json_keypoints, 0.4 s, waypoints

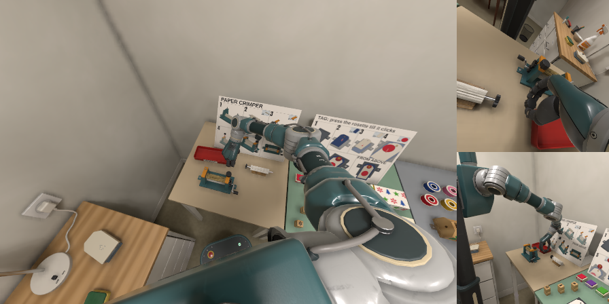R 497 -165 50, -1 -1 -100, -72 70 0, 19, tips 15 30 124, 24 63 125, 6 64 125, -11 43 56, -22 42 50. Base. Head -17 57. Camera 121 -25 779, 52 -15 -84, -29 -96 0
{"arm": {"points": [498.3, -163.0, 170.4, 511.1, -178.2, 50.4, 483.1, -150.9, 50.4], "thumb": [15.0, 29.5, 124.0], "index": [24.0, 63.1, 125.2], "middle": [6.4, 64.2, 125.0], "ring": [-10.5, 42.9, 56.0], "little": [-21.9, 41.8, 50.5]}, "base": [0.0, 0.0, 0.000], "head": [-0.294, 0.999]}

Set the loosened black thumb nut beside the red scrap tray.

{"arm": {"points": [497.7, -165.6, 135.9, 506.2, -175.1, 16.0, 489.1, -157.5, 15.9], "thumb": [17.0, 40.6, 121.0], "index": [23.0, 56.1, 123.2], "middle": [6.4, 59.2, 123.0], "ring": [-10.8, 43.2, 55.9], "little": [-21.1, 41.0, 51.2]}, "base": [0.1, 0.0, 0.000]}
